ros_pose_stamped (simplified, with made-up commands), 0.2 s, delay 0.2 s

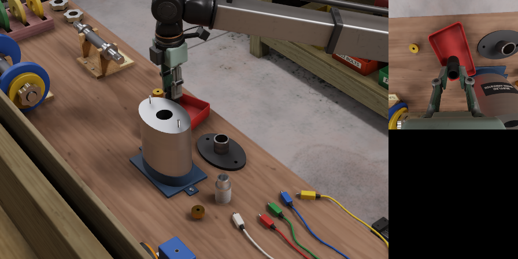R 792 -558 113, 0 0 -100, 0 100 0, 25. Camera 1491 504 1011, -45 -63 -63, -80 60 -2
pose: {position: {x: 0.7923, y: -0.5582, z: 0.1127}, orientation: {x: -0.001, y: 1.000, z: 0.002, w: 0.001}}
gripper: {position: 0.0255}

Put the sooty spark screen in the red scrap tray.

pose: {position: {x: 0.7917, y: -0.5586, z: 0.1057}, orientation: {x: 0.000, y: 1.000, z: 0.001, w: 0.002}}
gripper: {position: 0.0207}
